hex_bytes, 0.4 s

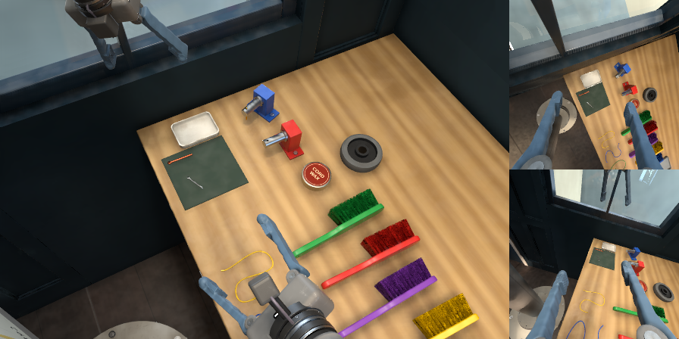R -10 586 195, -46 51 73, 67 -34 66, 108. L -184 543 550, 22 95 21, 98 -21 -6, 124. Camera 851, 2 86 50, 100 -2 0

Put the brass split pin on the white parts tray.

7BA89F5EC8F44EF9618BB7EF83C5C2800800800000
